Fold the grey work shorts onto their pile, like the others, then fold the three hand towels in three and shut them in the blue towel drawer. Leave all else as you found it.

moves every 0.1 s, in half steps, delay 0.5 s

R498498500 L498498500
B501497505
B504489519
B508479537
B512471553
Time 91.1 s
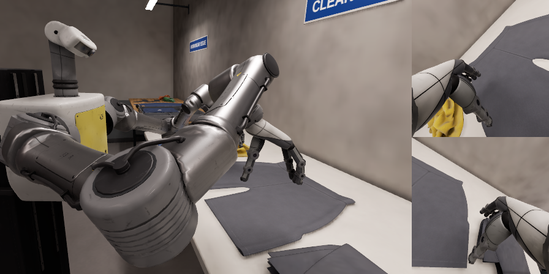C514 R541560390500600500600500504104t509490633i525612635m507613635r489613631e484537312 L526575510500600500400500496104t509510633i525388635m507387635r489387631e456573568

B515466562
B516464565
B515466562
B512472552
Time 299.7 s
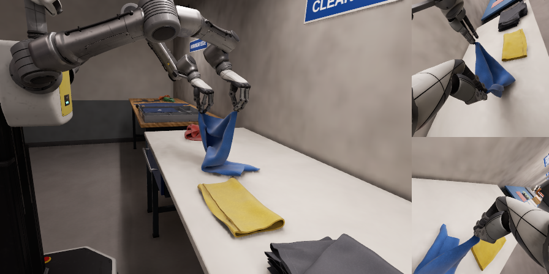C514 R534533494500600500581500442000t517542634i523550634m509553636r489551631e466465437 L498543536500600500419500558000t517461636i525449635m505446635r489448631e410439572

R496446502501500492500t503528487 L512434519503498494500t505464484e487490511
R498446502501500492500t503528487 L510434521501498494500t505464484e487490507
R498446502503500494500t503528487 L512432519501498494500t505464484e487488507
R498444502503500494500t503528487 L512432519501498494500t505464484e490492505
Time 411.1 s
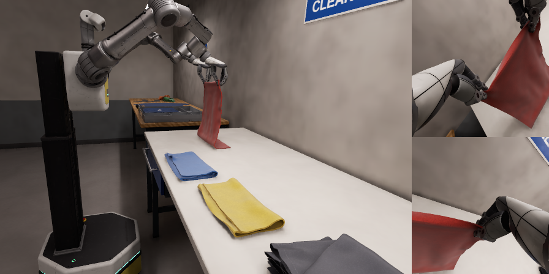C514 R522512597517598506599483498000t517540635i524553635m506554636r489552631e457443515 L502512654517598506402516510000t517459634i527445636m505447636r489449631e393440697

R527458508503500490500t504534485 L525460512503502492500t504470486
R525456508503500492500t504534485 L525456510503500492500t504469486e510494483
R525456508503500492500t504534485 L525456510503500492500t504469486e510492481
R525456508503500492500t504534485 L525456510503500492500t504470486
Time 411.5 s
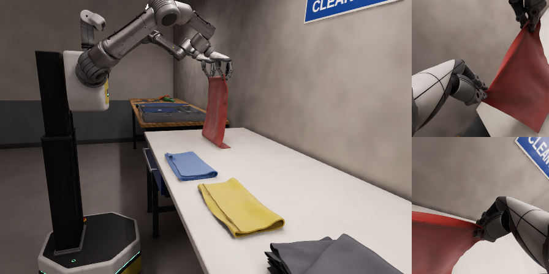C514 R529504599522597508598478498000t517540635i524553635m506554636r489552631e456442517 L509504656522597508403522510000t517459634i527445636m505447637r489449631e394439695

R525456508503500492500t504534485 L523456510503500492500t504470486
R525454508503500492500t504534485 L523456510503500492500t504470486
R523454508503500492500t504534485 L521454510503500492500t504470486
R519458508503500492500t504534485 L519458508503500492500t504470486
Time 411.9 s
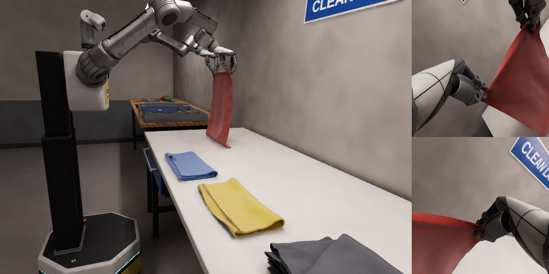C514 R535496601527596510596473498000t517540635i524554635m506554636r489552631e456441520 L515496659527596510404526511000t517459634i527445636m505447637r489449631e395438693

R516464505t504534485 L516464505503500494500t504470486
R510474503500500496500t504534485 L510474505502500496500t504470486
R504484500500500496500t504534485 L504484502t504470486
R500490500t504534485 L500492502t504470486
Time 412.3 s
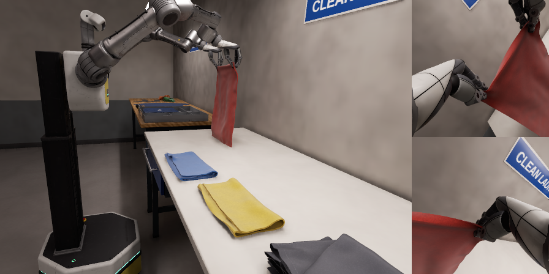C514 R541487603532594511595468497000t517540635i524554635m506554636r489552631e456440522 L521487661532594511405531511000t517459634i527445636m505447637r489449631e397437690

Rt504533485 Lt504470486
Rt504533485 Lt504470486
Rt504534485 Lt504470486
Rt504534485 Lt504470486
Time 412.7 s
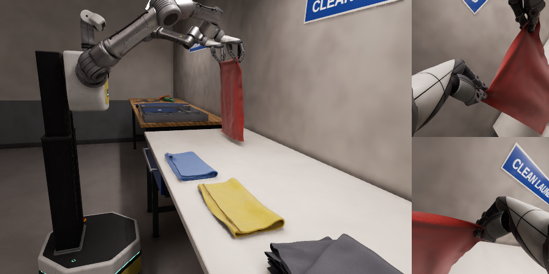C514 R545481605535593512594466497000t517540635i524554635m506554636r489552631e456440525 L525481662535593512406533512000t517459634i527445636m505447637r489449631e398436688

Rt504533485 Lt504470486
Rt504533485 Lt504470486
Rt504533485 Lt504470486
Rt504534485 Lt504470486
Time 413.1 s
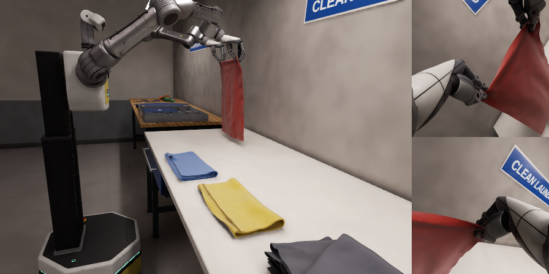C514 R545481605535593512594465497000t517540635i524554635m506554636r489552631e456440525 L525481662535593512407534512000t517459634i527445636m505447637r489449631e398436688

Rt504533485 Lt504470486
Rt504533485 Lt504470486
Rt504533485 Lt504470486
Rt504533485 Lt504470486
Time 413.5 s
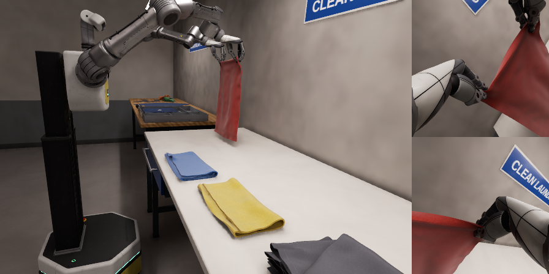C514 R545481605535593512594465497000t517540635i524554635m506554636r489552631e456440525 L525481662535593512407534512000t517459634i527445636m505447637r489449631e398436688

Rt504533485 Lt504470486
Rt504533485 Lt504470486
Rt504533485 Lt504470486
Rt504533485 Lt504470486
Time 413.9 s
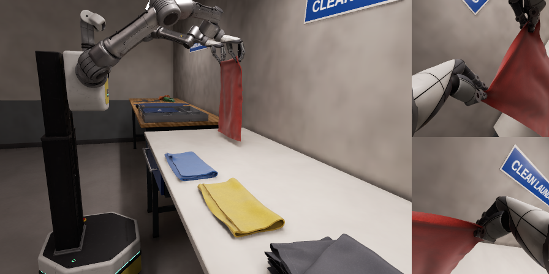C514 R545481605535593512594465497000t517540635i524554635m506554636r489552631e456440525 L525481662535593512407534512000t517459634i527445636m505447637r489449631e398436688

Rt504533485 Lt504470486
Rt504533485 Lt504470486
Rt504533485 Lt504470486
Rt504533485 Lt504470486
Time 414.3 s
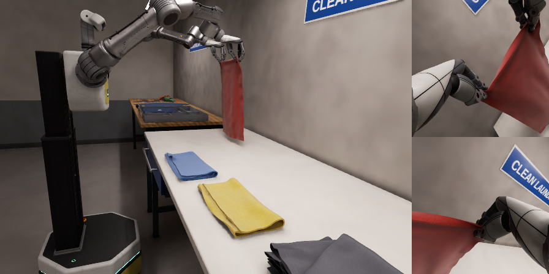C514 R545481605535593512594465497000t517540635i524554635m506554636r489552631e456440525 L525481662535593512407534512000t517459634i527445636m505447637r489449631e398436688

Rt504533485 Lt504470486
Rt504533485 Lt504470486
Rt504533485 Lt504470486
Rt504533485 Lt504470486
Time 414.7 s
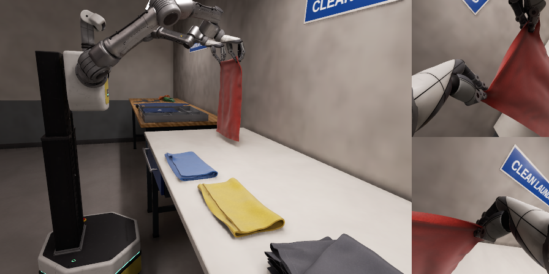C514 R545481605535593512594465497000t517540635i524554635m506554636r489552631e456440525 L525481662535593512407534512000t517459634i527445636m505447637r489449631e398436688

Rt504533485 Lt504470486
Rt504533485 Lt504470486
Rt504533485 Lt504470486
Rt504533485 Lt504470486
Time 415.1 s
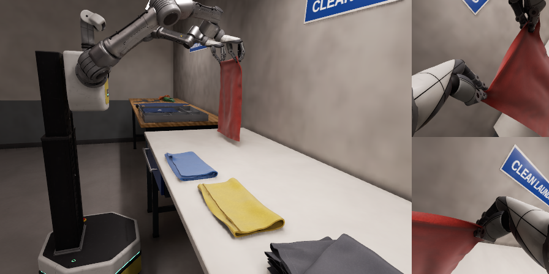C514 R545481605535593512594465497000t517540635i524554635m506554636r489552631e456440525 L525481662535593512407534512000t517459634i527445636m505447637r489449631e398436688

Rt504533485 Lt504470486
Rt504533485 Lt504470486
Rt504533485 Lt504470486
Rt504533485 Lt504470486
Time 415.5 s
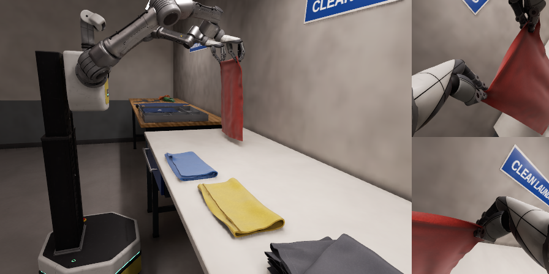C514 R545481605535593512594465497000t517540635i524554635m506554636r489552631e456440525 L525481662535593512407534512000t517459634i527445636m505447637r489449631e398436688

Rt504533485 Lt504470486
Rt504533485 Lt504470486
Rt504533485 Lt504470486
Rt504533485 Lt504470486
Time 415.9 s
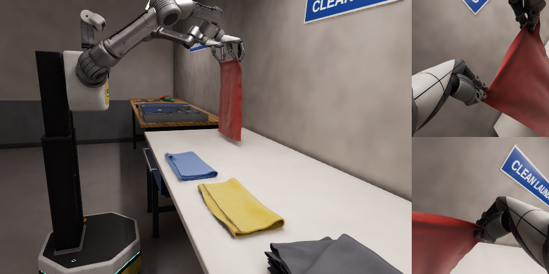C514 R545481605535593512594465497000t517540635i524554635m506554636r489552631e456440525 L525481662535593512407534512000t517459634i527445636m505447637r489449631e398436688

Rt504533485 Lt504470486
Rt504533485 Lt504470486
Rt504533485 Lt504470486
Rt504533485 Lt504470486
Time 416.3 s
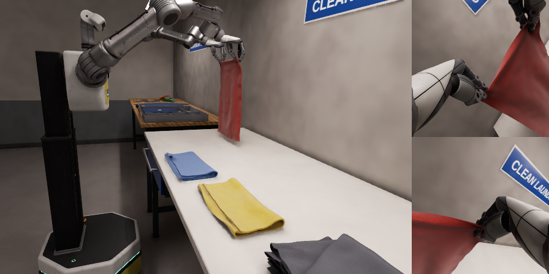C514 R545481605535593512594465497000t517540635i524554635m506554636r489552631e456440525 L525481662535593512407534512000t517459634i527445636m505447637r489449631e398436688

Rt504533485 Lt504470486
Rt504533485 Lt504470486
Rt504533485 Lt504470486
Rt504533485 Lt504470486
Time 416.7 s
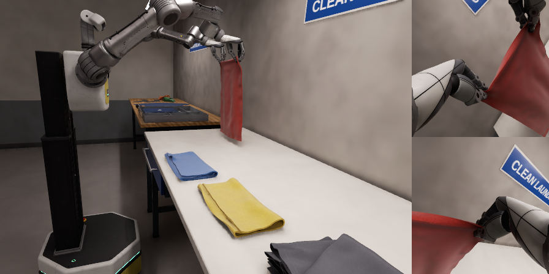C514 R545481605535593512594465497000t517540635i524554635m506554636r489552631e456440525 L525481662535593512407534512000t517459634i527445636m505447637r489449631e398436688

Rt504533485 Lt504470486
Rt504533485 Lt504470486
Rt504533485 Lt504470486
Rt504533485 Lt504470486
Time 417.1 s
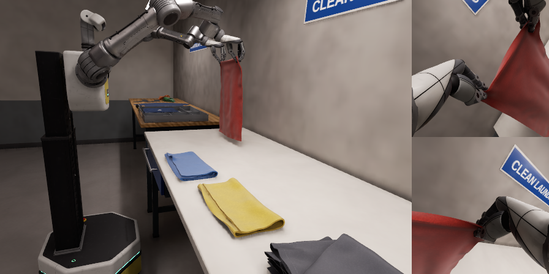C514 R545481605535593512594465497000t517540635i524554635m506554636r489552631e456440525 L525481662535593512407534512000t517459634i527445636m505447637r489449631e398436688

Rt504533485 Lt504470486
Rt504533485 Lt504470486
Rt504533485 Lt504470486
Rt504533485 Lt504470486
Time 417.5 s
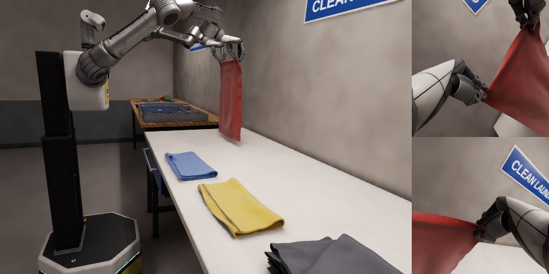C514 R545481605535593512594465497000t517540635i524554635m506554636r489552631e456440525 L525481662535593512407534512000t517459634i527445636m505447637r489449631e398436688

Rt504533485 Lt504470486
Rt504533485 Lt504470486
Rt504533485 Lt504470486
Rt504533485 Lt504470486
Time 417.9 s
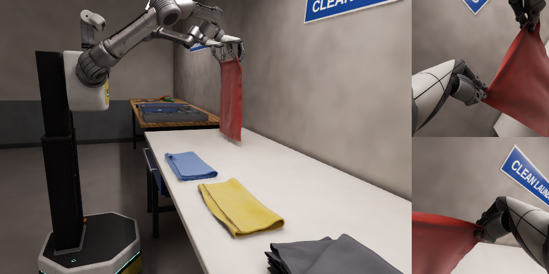C514 R545481605535593512594465497000t517540635i524554635m506554636r489552631e456440525 L525481662535593512407534512000t517459634i527445636m505447637r489449631e398436688

Rt504533485 Lt504470486
Rt504533485 Lt504470486
Rt504533485 Lt504470486
Rt504533485 Lt504470486
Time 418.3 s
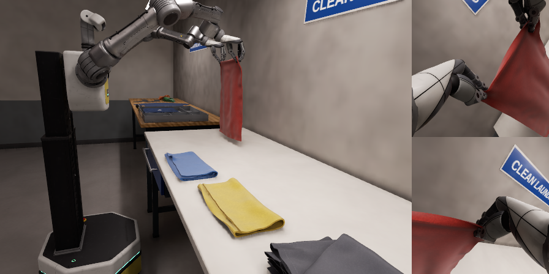C514 R545481605535593512594465497000t517540635i524554635m506554636r489552631e456440525 L525481662535593512407534512000t517459634i527445636m505447637r489449631e398436688

Rt504533485 Lt504470486
Rt504533485 Lt504470486
Rt504533485 Lt504470486
Rt504533485 Lt504470486
Rt504533485 Lt504470486
Rt504533485 Lt504470486
Rt504533485 Lt504470486
Rt504533485 Lt504470486
Rt504533485 Lt504470486
Rt504533485 Lt504470486
Rt504533485 Lt504470486
Rt504533485 Lt504470486
Rt504533485 Lt504470486
Rt504533485 Lt504470486
Rt504533485 Lt504470486
Rt504533485 Lt504470486
Rt504533485 Lt504470486
Rt504533485 Lt504470486
Rt504533485 Lt504470486
Rt504533485 Lt504470486
Rt504533485 Lt504470486
Rt504533485 Lt504470486
Rt504533485 Lt504470486
Rt504533485 Lt504470486
Rt504533485 Lt504470486
Rt504533485 Lt504470486
Rt504533485 Lt504470486
Rt504533485 Lt504470486
Rt504533485 Lt504470486
Rt504533485 Lt504470486
Rt504533485 Lt504470486
Rt504533485 Lt504470486
Rt504533485 Lt504470486
Rt504533485 Lt504470486
Rt504533485 Lt504470486
R492498497t504533485 L492498499t504470486
R486500495500500502500t504533485 L486500497t504470486e498496496
R475502492t504533485 L472502493500500502500t504470486
R463506487500500504500t504533485 L461506486498500504500t504470486
R453510484497500506500t504533485 L453512484497500506500t504470486
R449516481497500508500t504533485 L449518483497500508500t504470486
R449524483497500510500t504533485 L449524485497500510500t504470486
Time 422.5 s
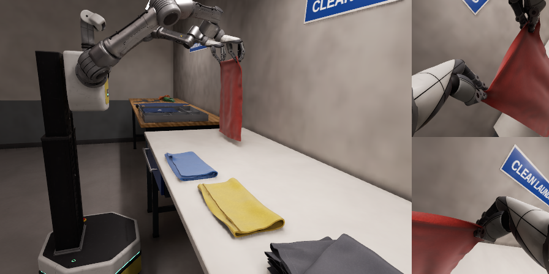C514 R545481605535593512594465497000t517540635i524554635m506554636r489552631e456440524 L525481662535593512407534512000t517459634i527445636m505447637r489449631e398436688

R453530484495500510500t504534485e493496485 L451528484497500510500t504470486
R455536484495500510500t504534485e495498488 L453536484497500510500t504470486
R455538484495500510500t504534485e499502488 L455540486497500510500t504470486
R457542484497500512500t504534485e503506488 L457544486497500510500t504470486
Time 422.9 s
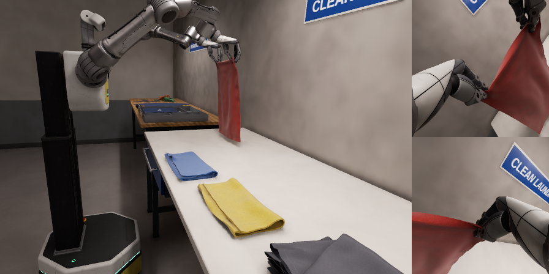C514 R538482603533594512594467497000t517540635i524554635m506554636r489552631e454438520 L518483660533594511406532511000t517459634i527445636m505447637r489449631e394434690

R461544486497500512500t504534485 L459544486497502510500t504470486
R463548487495500510500t504534485 L461548488497502512500t504470486e500504504
R463548487495500510500t504534485 L463548489497500512500t504470486
R465546487497500510500t504534485 L465546489497500510500t504470486
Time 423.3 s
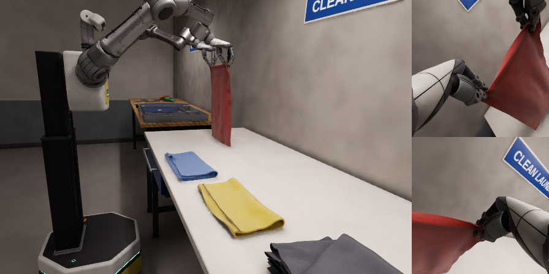C514 R529489599528596510596473498000t517540635i524554635m506554636r489552631e452436516 L509489656527596510404526510000t517459634i527445636m505447636r489449631e390433693

R467546487497500510500t504534485 L465546489497500510500t504469486
R469548489497500510500t504534485 L467550489497500510500t504469486
R471552489495500510500t504534485 L469552489497500510500t504470486
R473550490495500510500t504534485 L473550492497500508500t504470486e512516505
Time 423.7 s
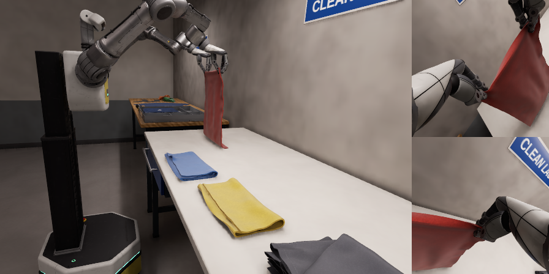C514 R521498596521597507598479498000t517540635i524553635m506554636r489552631e452437513 L500498654521598507403520510000t517459634i527445636m505447636r489449631e388434695

R477544492497500508500t504534485 L476544494497500508500t504469486e512514503
R483534492497500506500t504534485 L482534494t504469486e512512503
R488522495498500504500t504534485 L488522495498502504500t504469486
R492512497t504534485 L492512497t504469486
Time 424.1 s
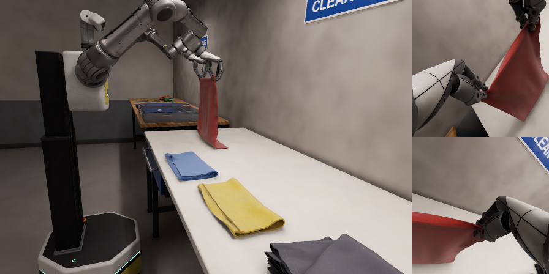C514 R514508594515599506599485499000t517540635i524553635m506554636r489552631e453439511 L493508651514599505401514510000t517459634i527445636m505447636r489449631e388436697

R494504497500500502500t504534485 L494504499500500502500t504469486
Rt504534485 Lt504469486
Rt504534485 Lt504469486
Rt504534485 Lt504469486
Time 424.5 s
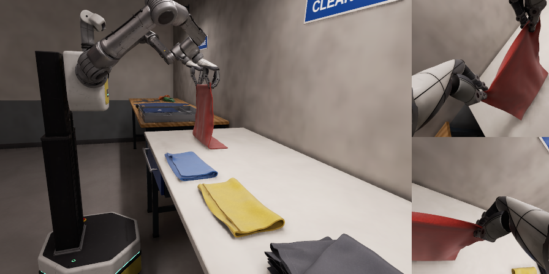C514 R510518592510599503600490499000t517540635i524553635m506554636r489552631e455441511 L489518650510599504401509509000t517459634i527445636m505447636r489449631e389439699

Rt504534485 Lt504469486
Rt504534485 Lt504469486
R498498500t504534485 Lt504469486
Rt504534485 Lt504469486
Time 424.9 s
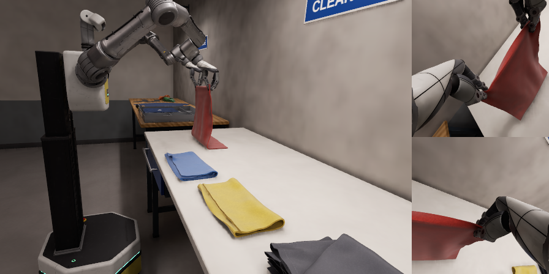C514 R509519592508600503600492499000t517540635i524553635m506554636r489552631e455442511 L488519649508600503401508509000t517459634i527445636m505447636r489449631e390439699

Rt504534485 Lt504469486
Rt504534485 Lt504469486
Rt504534485 Lt504469486
Rt504534485 Lt504469486
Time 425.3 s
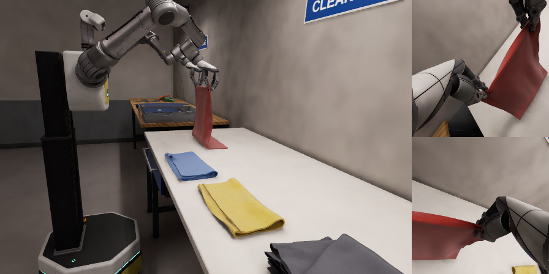C514 R509519592508600503600492499000t517540635i524553635m506554636r489552631e455442511 L488519649508600503401508509000t517459634i527445636m505447636r489449631e390439699

Rt504534485 Lt504469486
Rt504534485 Lt504469486
Rt504534485 Lt504469486 B495500500
Rt504534485 Lt504469486 B483500500
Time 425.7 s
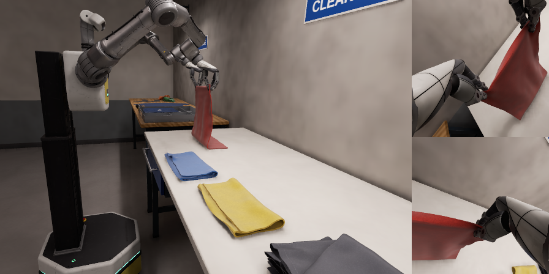C514 R509519592508600503600492499000t517540635i524553635m506554636r489552631e455442511 L488519649508600503401508509000t517459634i527445636m505447636r489449631e390439699

Rt504534485 Lt504469486 B467499500
Rt504534485 Lt504469486 B453499501
Rt504534485 Lt504469486 B445499501
Rt504534485 Lt504469486 B445499501
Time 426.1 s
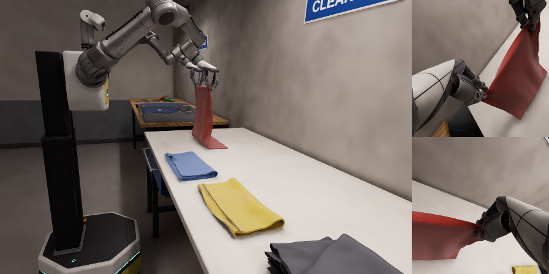C514 R509519592508600503600492499000t517540635i524553635m506554636r489552631e455442511 L488519649508600503401508509000t517459634i527445636m505447636r489449631e390439699

R502500500t504534485 Lt504469486 B452499500
Rt504534485 Lt504469486 B464500500
Rt504534485 Lt504469486 B480500500
Rt504534485 Lt504469486
